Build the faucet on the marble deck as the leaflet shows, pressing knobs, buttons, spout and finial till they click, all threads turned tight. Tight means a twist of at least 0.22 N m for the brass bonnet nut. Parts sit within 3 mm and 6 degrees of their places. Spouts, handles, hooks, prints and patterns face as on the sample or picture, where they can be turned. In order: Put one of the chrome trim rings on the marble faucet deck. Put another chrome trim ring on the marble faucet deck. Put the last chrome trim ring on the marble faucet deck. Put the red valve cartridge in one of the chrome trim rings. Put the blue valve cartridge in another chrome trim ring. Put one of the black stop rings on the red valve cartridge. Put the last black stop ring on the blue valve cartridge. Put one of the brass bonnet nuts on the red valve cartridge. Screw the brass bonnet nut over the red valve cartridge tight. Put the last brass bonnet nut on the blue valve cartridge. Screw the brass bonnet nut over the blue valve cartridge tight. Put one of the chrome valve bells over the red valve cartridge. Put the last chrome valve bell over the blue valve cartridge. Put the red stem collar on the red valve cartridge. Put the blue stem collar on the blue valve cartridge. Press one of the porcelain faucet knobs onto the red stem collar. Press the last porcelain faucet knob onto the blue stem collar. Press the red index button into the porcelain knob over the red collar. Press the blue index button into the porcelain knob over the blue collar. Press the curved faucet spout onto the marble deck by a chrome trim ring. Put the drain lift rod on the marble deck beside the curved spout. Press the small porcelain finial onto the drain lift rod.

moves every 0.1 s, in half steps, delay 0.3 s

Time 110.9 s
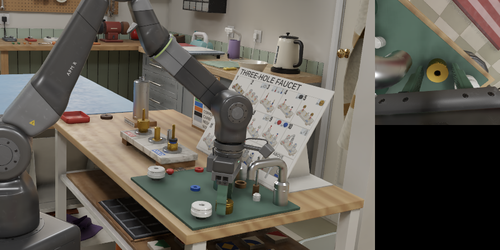C514 R526621529500600499473499404056e462496530

R498498501502500499460
hold
R497500499500500500460
R497500499500500500490
R497490503500500500490
R493472511500500500490
R487454533499496498500
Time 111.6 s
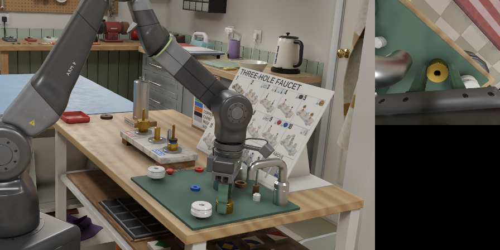C514 R526621530500600500473500404039e462495530

R475448559500488500500
R468448578500480500500
R464452586500474500500
R462458587500468500500
R463460589500466500500
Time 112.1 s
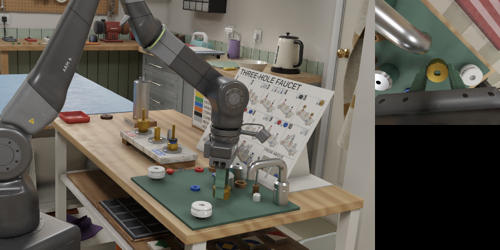C514 R523613537500600500477500403039e455492531

R463462589501466502500
R463464589501464502500
R461466589502462499500
R462466591502464499500
R462468591501464502500
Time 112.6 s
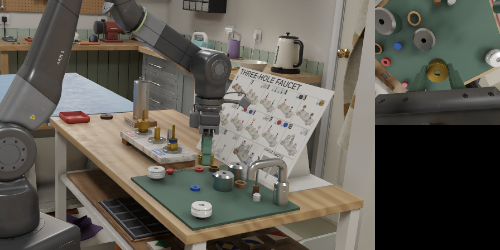C514 R514601561500600499506499400039e443488538

R462472591501464502500
R462474591500468500500
R462474591502470499500
R462478591502474499500
R462486591500482500500
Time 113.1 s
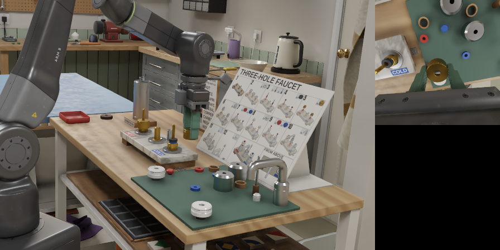C514 R504593586500600499540499408039e436487545

R467496577501490502500
R479508553
R488510526
R495504508
hold
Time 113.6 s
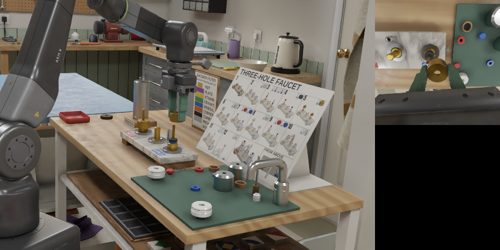C514 R494589610500600499558499419039e433490554

R499498498
hold
hold
hold
R499498496
hold
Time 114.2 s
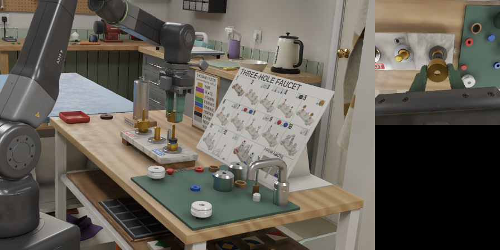C514 R493590614500600500558500419039e433491556

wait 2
R499502498
R499508498
R499514498
R499520498
R499526498
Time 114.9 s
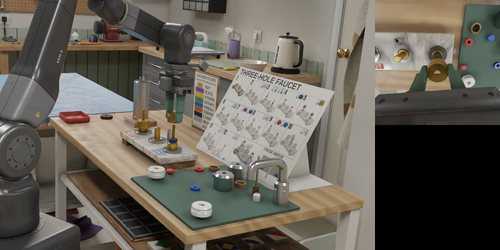C514 R493591614500600500558500419039e433491556

R499532498
R497536499
R497538499
R497534499
R499528498
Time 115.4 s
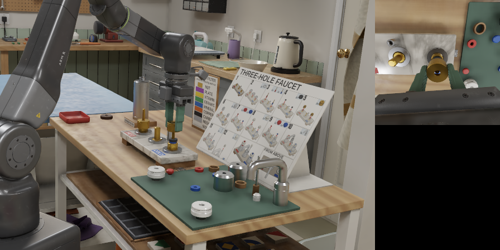C514 R493598614500600500558500419039e435492559

R499520498
R499514498
R499508498
hold
hold
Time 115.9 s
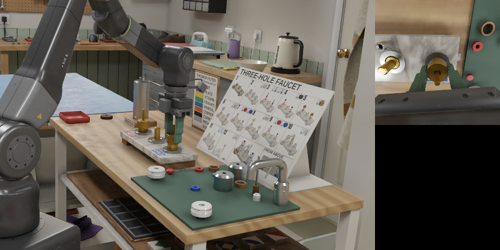C514 R493607614500600500558500419039e437495562

R497502499500532500500
R497502497500568500500
R497502499500592500500
R497502499500606500500
R497502499500614500500
R497502499500614500500
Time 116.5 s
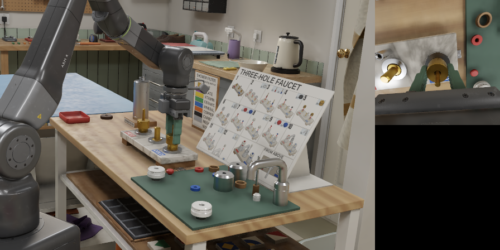C514 R493607614500600500537500407038e437495562

R497502499500614500500
R497502499500614500500
R499502498500614500500
R499502498500614500500
R499502498500616500500
